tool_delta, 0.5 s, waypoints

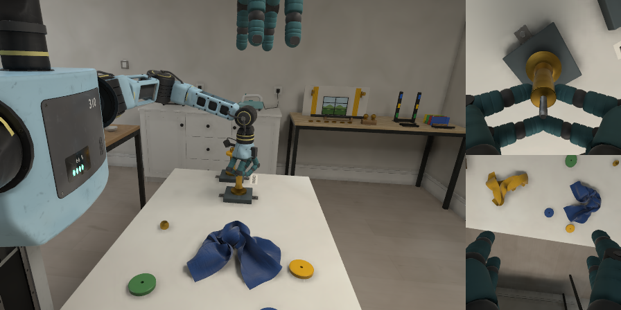R 36 -27 366, 0 100 0, -8 0 100, 112, tips 19 -66 131, 19 66 131, -19 66 131, -19 -66 131. L 48 395 912, 0 100 0, 63 0 77, 16, tips 19 16 109, 19 -16 109, -19 -6 104, -19 6 104. Base. Camera 475, 1 32 95, 100 -3 0

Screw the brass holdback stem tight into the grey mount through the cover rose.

R500500500 L516482500500500659485t500493496i500511493m500499500r500501500 B500500500
